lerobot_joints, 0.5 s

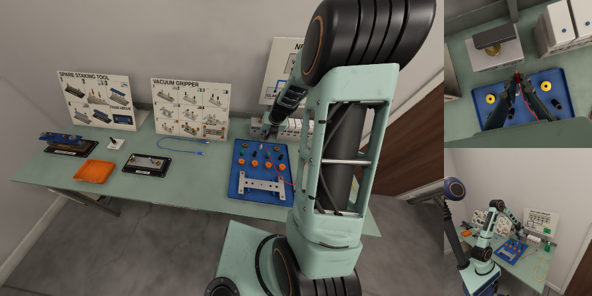R joints -22 32 -14 111 21 22 -16, 564 95 66, 30 5 -95, 16 -99 -1, 13. Torso joints 382. Base. Camera -9 157 650, 58 18 -79, 30 -95 0
{"j1.pos": -21.7, "j2.pos": 31.9, "j3.pos": -14.3, "j4.pos": 110.9, "j5.pos": 20.6, "j6.pos": 21.6, "j7.pos": -16.4, "grip.pos": 9, "t1.pos": 381.7, "forward.pos": 0.0, "left.pos": 0.0, "turn_left.pos": 0.0}

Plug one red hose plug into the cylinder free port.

{"j1.pos": -21.6, "j2.pos": 34.2, "j3.pos": -14.6, "j4.pos": 106.4, "j5.pos": 20.3, "j6.pos": 23.8, "j7.pos": -15.6, "grip.pos": 0, "t1.pos": 381.7, "forward.pos": 0.0, "left.pos": 0.0, "turn_left.pos": 0.0}
